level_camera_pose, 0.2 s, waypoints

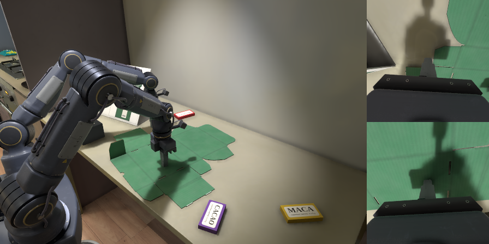R -87 584 776, 1 100 0, 58 0 -81, 0. L -160 561 1047, -1 100 0, 59 0 -80, 0. Base. Camera 599, -1 46 89, 100 2 0
R478646444501600500558500419000 L460640512499600500559500420000 B500500500

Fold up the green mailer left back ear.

R478649443500600500558500419000 L460645512500600500559500420000
